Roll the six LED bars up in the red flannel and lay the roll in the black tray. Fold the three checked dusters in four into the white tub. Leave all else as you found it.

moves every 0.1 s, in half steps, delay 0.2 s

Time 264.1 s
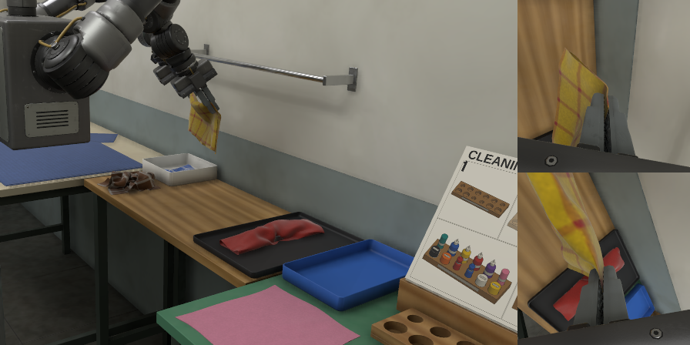C516 R472571651554582521576442530003e461471604 L452571702553582521576443530003e376491728

hold
hold
R504510506500496500500 L496510501500496500500
R508522513500492500500 L490522505500492500500
R514540521500486500500 L484540510500486500500
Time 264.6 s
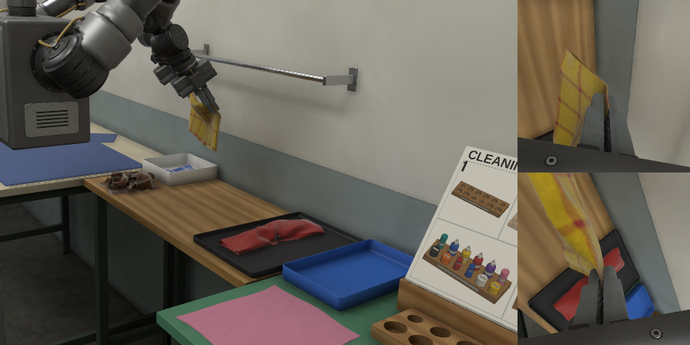C516 R473572651554582521576442531003e462471604 L452571702553582521576443530003e377491728

R518550529500482500500 L484550512500482500500
R521558532500478500500 L484558512500478500500
R524558531502478501500 L486558512500478500500
R525556527502478501500 L489558509500478500500
R525556527502478501500 L491558508500478500500
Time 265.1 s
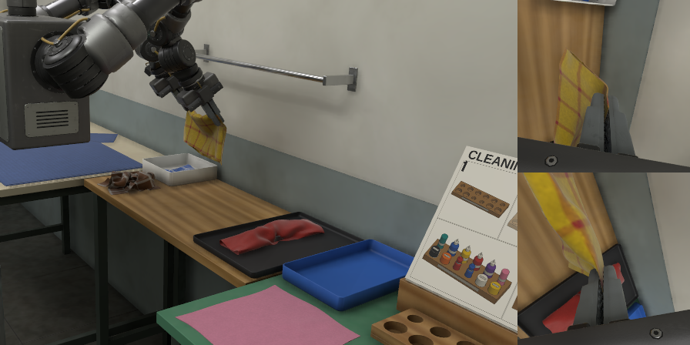C516 R477583658550582529570442542003e470482607 L448583705550582529571443541003e382497727

R525556527500482500500 L496558505500482500500e538532481
R528558524500486500500e551574491 L498558506500486500500
R528556524 L506558508500492500500
R529556522 L515556513500496500500
R529556522500498500500 L523558520
